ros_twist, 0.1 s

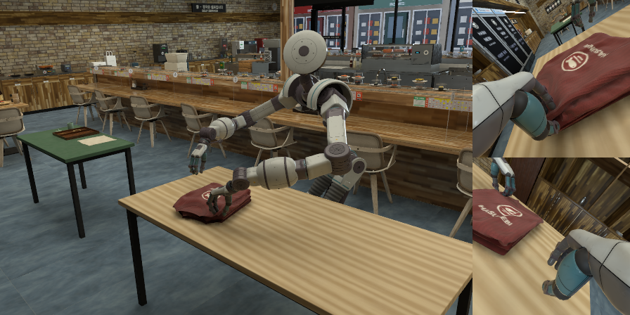R 761 -148 102, 12 13 -98, 71 68 17, 36, tips 21 29 153, 30 86 154, 6 86 155. L 742 364 61, 9 -11 -99, -69 71 -14, 27, tips 21 -34 153, 30 -81 155, 6 -81 155. Base. Camera 1092 2137 909, -23 -92 -30, -97 25 -4

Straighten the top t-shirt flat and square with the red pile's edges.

right_twist: {linear: {x: 0.000, y: 0.000, z: 0.000}, angular: {x: 0.00, y: 0.00, z: 0.00}}
right_gripper: {position: 0.036}
right_thumb: {thumb_x: 0.000, thumb_y: 0.000, thumb_z: 0.000}
right_index: {index_x: 0.000, index_y: 0.000, index_z: 0.000}
right_middle: {middle_x: 0.000, middle_y: 0.000, middle_z: 0.000}
left_twist: {linear: {x: 0.006, y: -0.006, z: 0.001}, angular: {x: 0.00, y: 0.00, z: 0.00}}
left_gripper: {position: 0.017}
left_thumb: {thumb_x: 0.000, thumb_y: -0.012, thumb_z: -0.007}
left_index: {index_x: 0.000, index_y: 0.000, index_z: 0.000}
left_middle: {middle_x: 0.000, middle_y: 0.009, middle_z: -0.009}
cmd_vel: {linear: {x: 0.000, y: 0.000}, angular: {z: 0.00}}
